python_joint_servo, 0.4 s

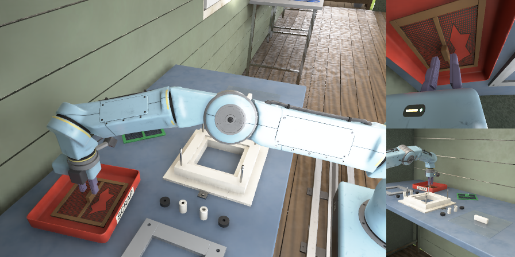R joints -9 75 26 30 -54 93 -105, 759 185 47, 0 0 -100, -99 -16 0, 22. Torso joints 488. Base. Camera 337 546 585, 31 -75 -58, -92 -38 0
arm.servo_j([-0.154, 1.305, 0.461, 0.531, -0.941, 1.630, -1.828])
arm.gripper.move(0.022)
torso.move(0.488)
base.move(0.000, 0.000, 0.000)

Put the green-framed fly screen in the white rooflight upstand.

arm.servo_j([-0.048, 1.205, 0.467, 0.666, -0.962, 1.568, -1.948])
